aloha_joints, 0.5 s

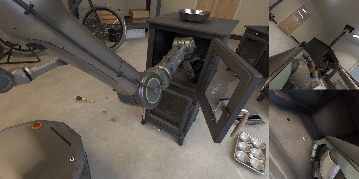R joints 34 21 69 7 -57 -15, 813 -439 512, 15 -39 -91, 97 22 7, 0, tips 9 42 128, 31 65 128, 8 53 87, -12 49 78, -25 48 71. L joints 6 -6 91 87 -51 -5, 581 -13 599, 0 -100 0, -98 0 -18, 4, tips 22 -38 129, 22 -67 130, 8 -53 74, -12 -52 66, -26 -50 60. Torso joints 461. Camera 56 -580 921, 66 46 -59, 59 -81 3
[0.099, -0.113, 1.583, 1.513, -0.899, -0.096, 0.04, 0.022, -0.038, 0.129, 0.022, -0.067, 0.130, 0.008, -0.053, 0.074, -0.012, -0.052, 0.066, -0.026, -0.050, 0.060, 0.587, 0.374, 1.200, 0.122, -0.999, -0.263, 0.00, 0.009, 0.042, 0.128, 0.031, 0.065, 0.128, 0.008, 0.053, 0.087, -0.012, 0.049, 0.078, -0.025, 0.048, 0.071, 0.461]

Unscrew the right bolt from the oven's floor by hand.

[0.098, -0.113, 1.585, 1.511, -0.899, -0.094, 0.00, 0.024, -0.062, 0.115, 0.028, -0.045, 0.113, 0.008, -0.053, 0.075, -0.012, -0.052, 0.066, -0.025, -0.049, 0.061, 0.587, 0.374, 1.197, 0.121, -0.998, -0.264, 0.04, 0.022, 0.040, 0.126, 0.021, 0.068, 0.129, 0.008, 0.053, 0.087, -0.012, 0.049, 0.077, -0.025, 0.048, 0.071, 0.461]
